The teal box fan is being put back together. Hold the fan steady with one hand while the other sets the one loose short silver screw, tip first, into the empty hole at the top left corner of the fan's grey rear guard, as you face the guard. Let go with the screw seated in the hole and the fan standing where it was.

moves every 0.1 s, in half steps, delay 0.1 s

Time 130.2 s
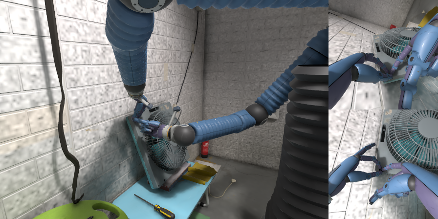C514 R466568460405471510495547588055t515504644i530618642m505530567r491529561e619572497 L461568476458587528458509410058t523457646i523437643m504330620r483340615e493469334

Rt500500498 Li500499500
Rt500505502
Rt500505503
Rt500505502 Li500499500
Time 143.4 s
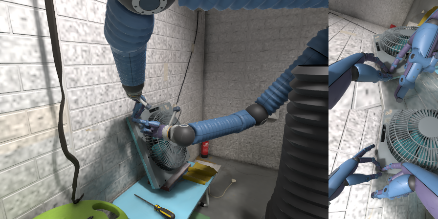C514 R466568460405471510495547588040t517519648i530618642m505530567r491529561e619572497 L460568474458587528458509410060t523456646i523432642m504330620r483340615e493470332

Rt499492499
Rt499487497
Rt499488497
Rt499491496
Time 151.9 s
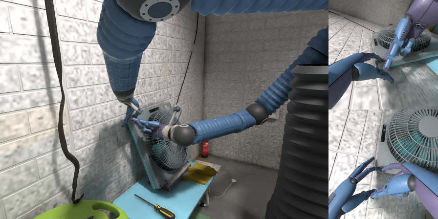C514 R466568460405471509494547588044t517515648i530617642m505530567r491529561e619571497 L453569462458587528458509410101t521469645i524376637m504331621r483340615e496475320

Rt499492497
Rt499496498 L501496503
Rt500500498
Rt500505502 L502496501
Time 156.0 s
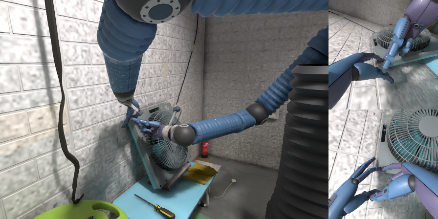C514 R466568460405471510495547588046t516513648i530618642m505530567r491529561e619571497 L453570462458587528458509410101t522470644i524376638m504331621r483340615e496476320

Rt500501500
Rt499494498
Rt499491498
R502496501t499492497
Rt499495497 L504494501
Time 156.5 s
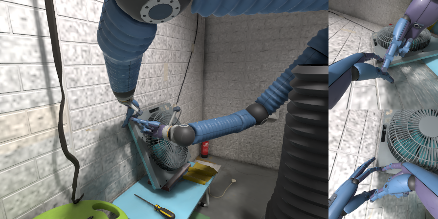C514 R466568460405471510495547588051t516508646i530618642m505530567r491529561e619571497 L453570462458587528458509410101t522470644i524376638m504331621r483340615e496476320

R504500499t499496498
Rt500500498 L502492501
R504500501t501505502
R502498501t501505503 L501494503
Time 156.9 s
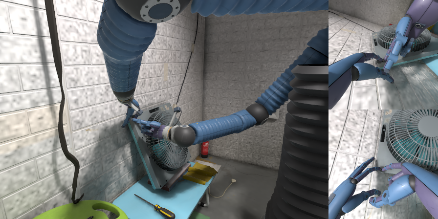C514 R467569460405471509494547588054t515505645i530618642m505530567r491529561e619572497 L453570462458587528458509410101t522470644i524376638m504331621r483340615e496475320

Rt500505502 L501496503
Rt500505500 L501496503
hold
Rt500501499
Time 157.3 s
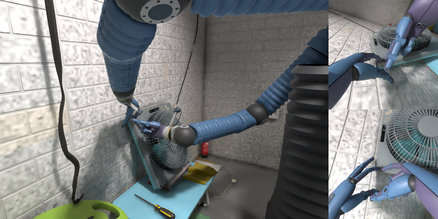C514 R467569460405471509494547588046t516512648i530618642m505530567r491529561e619572497 L453570462458587528458509410101t522470644i524376638m504331621r483340615e496476320

Rt501504500
Rt501505501
hold
hold
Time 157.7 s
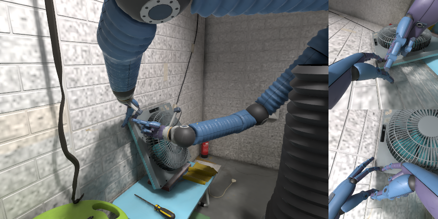C514 R467569460405471509494547588042t517517648i530618642m505530567r491529561e619572497 L453570462458587528458509410101t522470644i524376638m504331621r483340615e496476320

Rt499495499
Rt499491498 L504498501
Rt499490497
Rt499492497 L504498499
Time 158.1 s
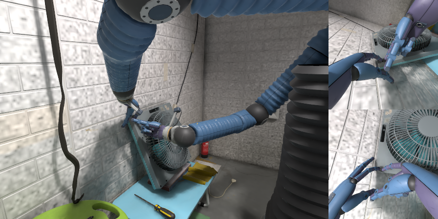C514 R467569460405471509494547588049t516510647i530618642m505530567r491529561e619572497 L453570462458587528458509410101t522470644i524376638m504331621r483340615e496476320

Rt499494497 L504498499
hold
Rt500501498
Rt500505502
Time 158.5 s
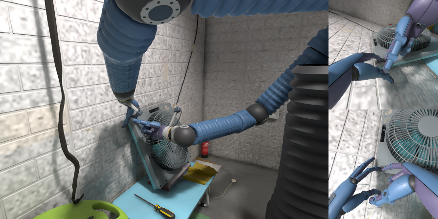C514 R467569460405471509494547588055t515504645i530618642m505530567r491529561e619572497 L453570462458587528458509410101t522470644i524376638m504331621r483340615e496476320

Rt500505503 Li500501501
Rt501505502
Rt501505500
Rt501505500
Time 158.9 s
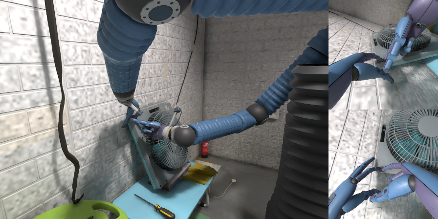C514 R467569460405471509494547588049t516510647i530618642m505530567r491529561e619572497 L453570462458587528458509410101t522470644i524376638m504331621r483340615e496476320

Rt501505500 Li500501500
Rt501505501
Rt501505501
Rt500502500 Li500501499
Rt499494498
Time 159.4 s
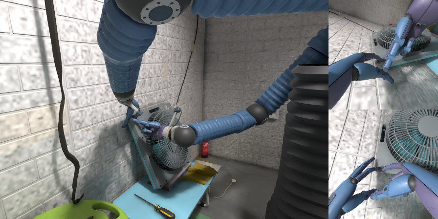C514 R467569460405471509494547588042t517517648i530618642m505530567r491529561e619572497 L453570462458587528458509410101t522470644i524376638m504331621r483340615e496476320

Rt498490497 L504496499
Rt498490497 L506496500i500499500
Rt499492497 L506496500i500499501
L506496500
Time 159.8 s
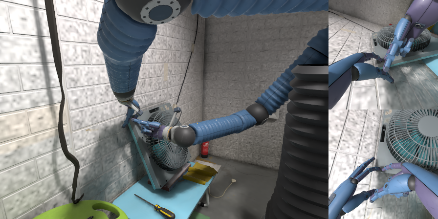C514 R467569460405471509494547588052t516507645i530618642m505530567r491529561e619572497 L454570462458587528458509410101t522470644i524377637m504331621r483340615e496476320

Rt500500498
Rt500505502
Rt500505503
Rt501505502
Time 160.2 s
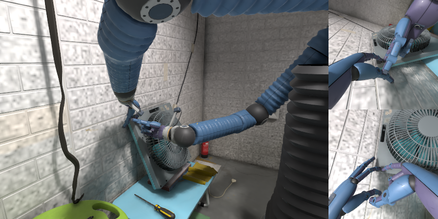C514 R467569460405471509494547588053t515506646i530618642m505530567r491529561e619572497 L454570462458587528458509410101t522470644i524376638m504331621r483340615e496476320

Rt501505500
Rt501505500
hold
R502498501t501505500 L504496499
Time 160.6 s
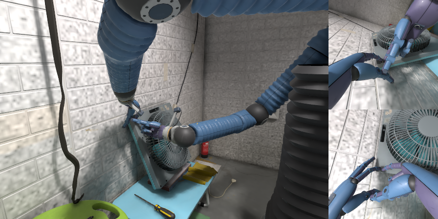C514 R467569460405471509494547588046t516513647i530618642m505530567r491529561e619572497 L454570462458587528458509410101t522470644i524376638m504331621r483340615e496476320

R504500501t501505501 L505496497
R504502499t500505501 L505498497e499504504
R504502499t500501500 L504500499
R503502499t499493499 L504500499
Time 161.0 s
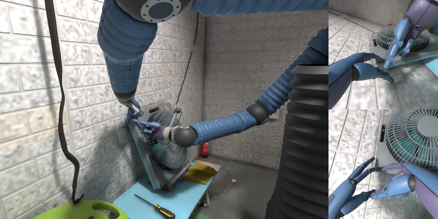C514 R467569460405471509494547588041t517518648i530618642m505530567r491529561e620572497 L454571461458587528458509410101t522470644i524376638m504331621r483340615e496475320

Rt499490498 L503500499
R499498502t499489497
Rt499492496 L501498503
Rt499495497 L501496503
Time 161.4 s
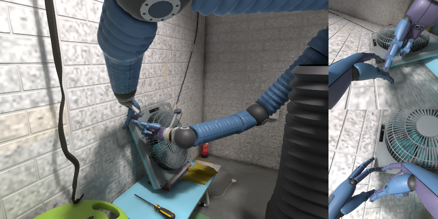C514 R467570460405471509494547588051t516508646i530617642m505530567r491529561e620572497 L454571461458587528458509410101t522470644i524376638m504331621r483340615e496475320

L501494503
Rt500500498 L499494502
Rt500505502 L499494502
Rt500505503
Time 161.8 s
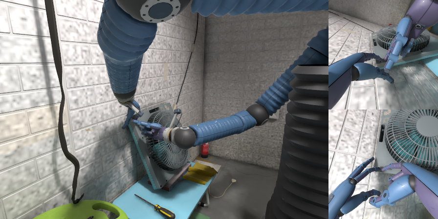C514 R467570460405471510495547588054t515504644i530617642m505530567r491529561e620572496 L454571461458587528458509410101t522470644i524376638m504331621r483340615e496475320

L502494501
Rt501505500
Rt501505500
Rt501505501
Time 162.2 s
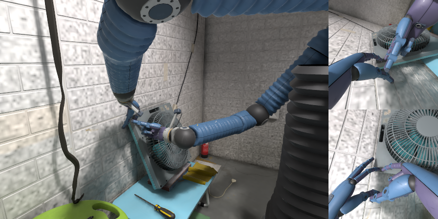C514 R467570460405471510495547588048t515510647i530617642m505530567r491529561e620572496 L453571461458587528458509410101t522470644i524376638m504331621r483340615e496476320

Rt501505501
hold
Rt500497499
Rt499495498
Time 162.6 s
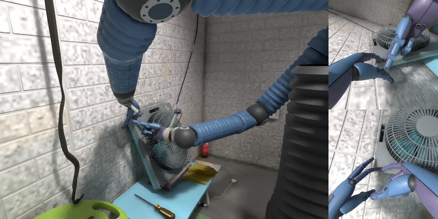C514 R467570460405471510495547588042t517516648i530617642m505530567r491529561e620572496 L453571461458587528458509410101t522470644i524376638m504331621r483340615e496476320

Rt499491497 L502496501
Rt499492496 L500498500
Rt499494497
L502498501
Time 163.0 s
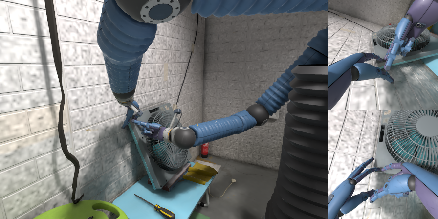C514 R467570460405471510495547588053t516505645i530617642m505530567r491529561e620572496 L453571461458587528458509410101t522470644i524376638m504331621r483340615e496476320

Rt500500498 L501496503
Rt500505502
Rt500505503
Rt500505502
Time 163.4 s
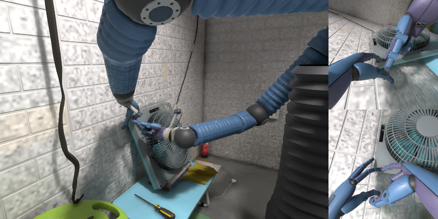C514 R467570460405471510495547588053t515505646i530617642m505530567r491529561e620572496 L453571461458587528458509410101t522470644i524376638m504331621r483340615e496476320

Rt501505500 Li500499499
Rt501505500
Rt501505500
Rt501505501 L504496499i499499500
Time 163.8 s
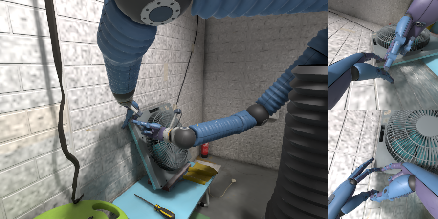C514 R467570460405471510495547588045t516513647i530617642m505530567r491529561e620572496 L453571461458587528458509410101t522470644i524376637m504331621r483340615e496476320

Rt501505501 L507494498
Rt500502500 L509488497
Rt499494499 L515474492
Rt499490497 L519460487i501501500
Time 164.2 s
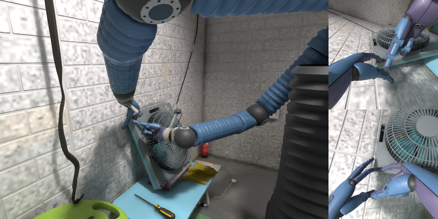C514 R467570460405471510495547588041t517518648i530617642m505530567r491529561e620572496 L454571461458587528458509410102t522470644i523375637m504331621r483340615e496476320

Rt499490497 L521442481e507472473
R502496501t499492496 L519424473e510464463
R507494498 L519412460e517466447
R516494495 L519412447e523474434
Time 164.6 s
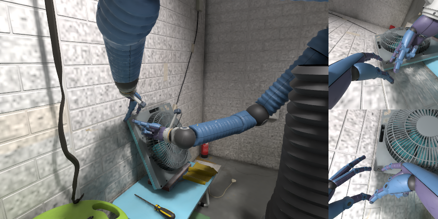C514 R467570460405471510495547588054t516504644i530617642m505530567r491529561e620572496 L457560457458586528458509410101t522470644i524376638m504331621r483340615e497468313

R533492490t500500498 L516416442e528478433
R547500486t500505502 L513432445e527488442
R545492485t500505503e524510504 L507446460e520492458
R540504486t500505502 L506474475
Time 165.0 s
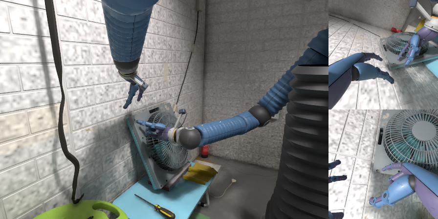C514 R473569458405471509494547588054t515505645i530618642m505530567r491529561e624574498 L460542445458586528458509410101t522470644i524376637m504331621r483340615e503462299

R525506493t501505501 L504492489
R509490499t501505501 L501486498
Rt501504500
Rt500499499
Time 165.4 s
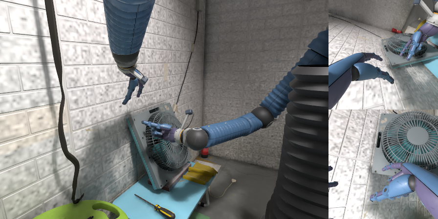C514 R478570456405471509494547588047t516512648i530618642m505530567r491529561e627576499 L460539442458587528458509410101t522470644i524376637m504331621r483340615e505461295

hold
Rt500503500
hold
hold
